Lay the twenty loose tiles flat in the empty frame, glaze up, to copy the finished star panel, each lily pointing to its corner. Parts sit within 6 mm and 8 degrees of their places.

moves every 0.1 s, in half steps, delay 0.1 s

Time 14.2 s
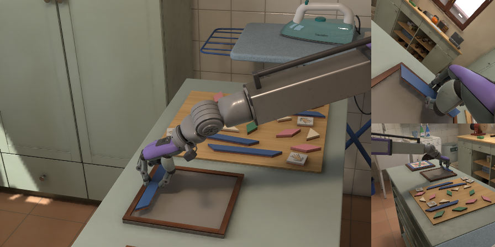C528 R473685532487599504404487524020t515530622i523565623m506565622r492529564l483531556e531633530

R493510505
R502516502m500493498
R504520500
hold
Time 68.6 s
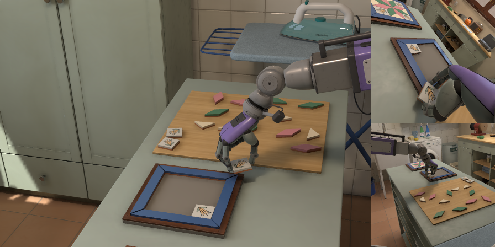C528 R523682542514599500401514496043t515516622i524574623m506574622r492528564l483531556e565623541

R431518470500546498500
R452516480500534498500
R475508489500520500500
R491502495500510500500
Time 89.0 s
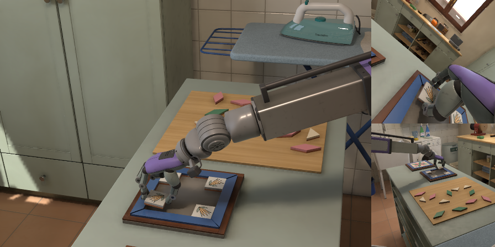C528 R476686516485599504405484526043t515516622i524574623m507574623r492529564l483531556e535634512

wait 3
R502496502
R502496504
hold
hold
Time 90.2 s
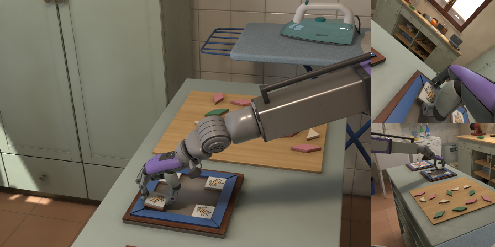C528 R476687516485599504405484526043t515516622i524574623m507574623r492529564l483531556e535635513

R500512500
R498504498
hold
R502498498t501507499i500496499m499496499r500500499
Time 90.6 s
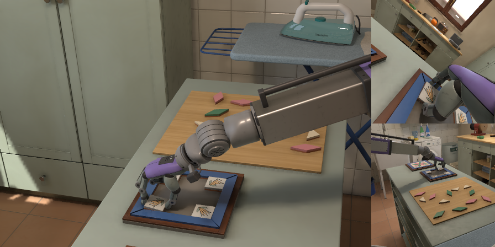C528 R475689516485599503405484526043t515516622i524574623m507574623r492529564l483531556e535637512

Rt500502500i500499500m500499500
R502496500t500499500i500501500m500501500r499500500l499500500
Rr499500500l499500500
Ri500501500m500501500r500500499l501500500
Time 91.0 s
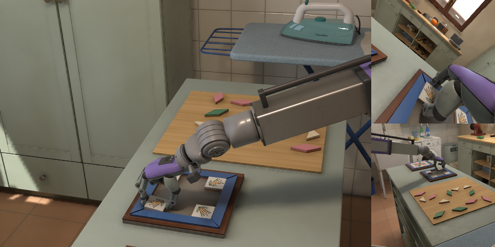C528 R475689516485599503405484526045t515515622i524575623m507575623r492529565l482531556e535636512

Rt500499500i500501500m500501500r501500500l501500500
Rt500497500i500503500m500503500
Rt500495500i500506500m500506500r500500503l500500502
Rt500498500l500500509
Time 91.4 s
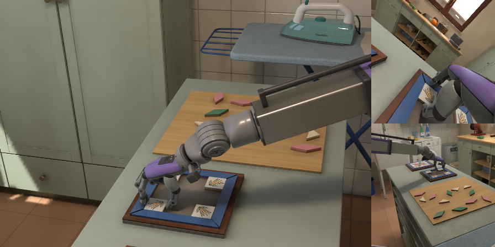C528 R475689516485599503405484526051t515512622i524578623m507578623r493529565l483531556e535636512

Rt500501500r499501509l499500507
Rt500503500l499501510
Rr499501504
R500498502r499502505l500502506
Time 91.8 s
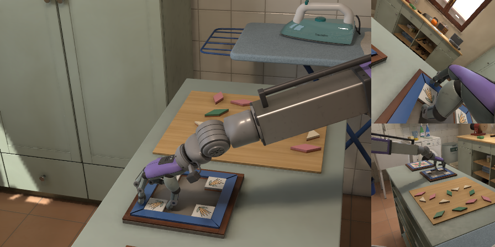C528 R475689516485599503405484526053t515513622i524581623m507581623r492530574l482531566e535636512

R494498503r500501503l500501504
R491498505r500501503
hold
R502496502
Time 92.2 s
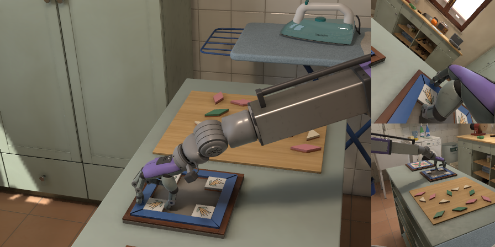C528 R474689516485599504405485526054t515512622i524582623m507582623r491531578l482532570e533636513

R506494501
R506488499t500502500
R504476498
R508466503500504500500
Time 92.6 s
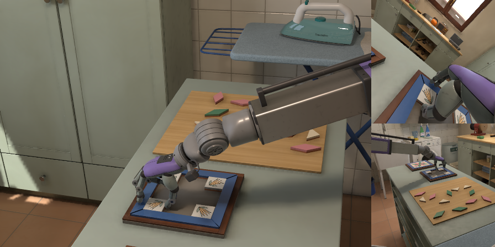C528 R475687516485599504405484526053t515514622i524582623m507582623r491531578l482532570e534635512

R517464512500512500500
R534470522500526500500t499503500i500499500m500496500
R552482534500542498500t499504500i500495500m500494500
R569490546498556498500i500492500
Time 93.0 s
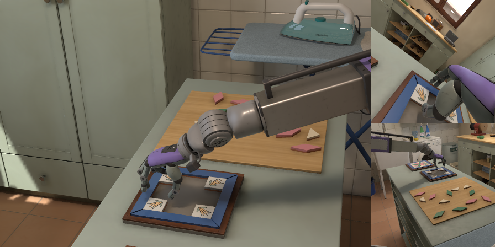C528 R480682520486599506410485541048t515516622i524580623m507578623r491531578l482532570e538630511

R580494555498566498500t500502500i500496500m500495500
R586498558498570498500i500498500
R588498560498574496500t500501500i500498500
R588498560498574496500t500502500
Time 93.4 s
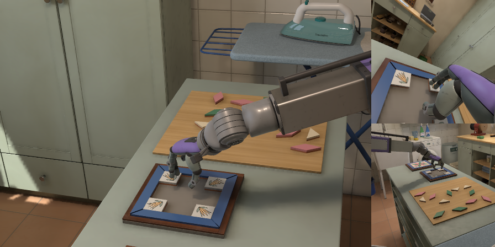C528 R496681531491599509437487577041t515518622i524575623m507574623r491531578l482532570e546629510

R588498560498574496500t500500499i500498500
R588500560498572496500t500503500
R588500562498574496500
R588500562498574496500
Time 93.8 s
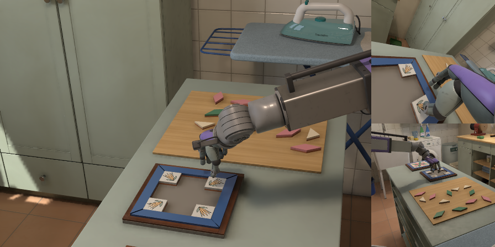C528 R513681543497599510481490598038t515521622i524573623m507573623r491531578l482532570e548628514

R588498562496574498500
R588498560496572498500
R588498560496572498500
R590500562496574498500
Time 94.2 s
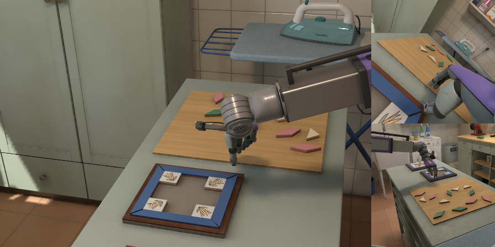C528 R530681555501600508529492595037t515522622i524573623m507573623r491531578l482532570e549627524

R590500562496574500500
R590500562496574500500
R590498562496574500500
R589498564498574500500
